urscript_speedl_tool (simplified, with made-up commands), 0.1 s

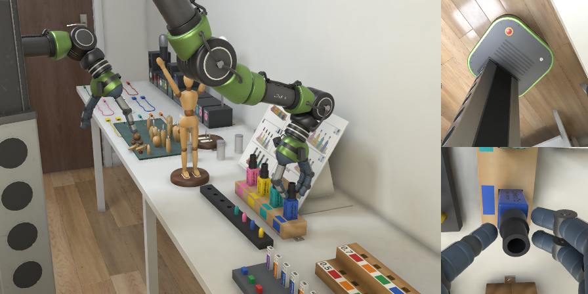R 192 579 1267, 6 100 3, 87 -7 50, 29, tips 0 -24 145, 12 23 146, -12 23 147. L -309 454 1424, 0 100 0, 96 0 -28, 126, tips 0 75 145, 12 -74 147, -12 -74 147. Base. Camera 697, 0 34 94, 100 -1 0

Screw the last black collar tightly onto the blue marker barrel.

right: speedl(in_tool([-0.003, 0.001, -0.003, -0.01, 0.14, -2.00]), a=5)
right: rq_move(195)
right: set_thumb([0.000, 0.000, 0.000])
right: set_index([0.000, 0.000, 0.000])
right: set_middle([0.000, 0.000, 0.000])
left: speedl(in_tool([0.000, 0.000, 0.000, 0.00, 0.00, 0.00]), a=5)
left: rq_move(0)
left: set_thumb([0.000, 0.000, 0.000])
left: set_index([0.000, 0.000, 0.000])
left: set_middle([0.000, 0.000, 0.000])
set_base([0.000, 0.000, 0.00])
